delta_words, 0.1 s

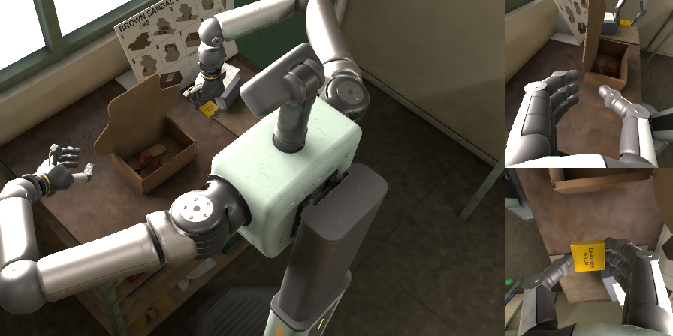R -18 1375 1202, 0 100 1, -71 0 70, 45, tips 0 -32 145, 23 31 147, 0 31 147, -23 31 147. L -358 1316 925, 42 48 77, 87 2 -49, 30, tips 0 25 145, 23 -23 146, 0 -23 146, -23 -23 147. Base. Camera 2348, 7 81 58, 100 -8 0

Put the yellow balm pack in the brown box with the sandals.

R left 44 down 5 near 37 tipaway 0 close 15t500513497i500493499m500492499r500493499 L left 2 up 1 tipaway 1 ccw 2 tipright 2 close 1t500500500i500500500m500500500r500499500 B500500500
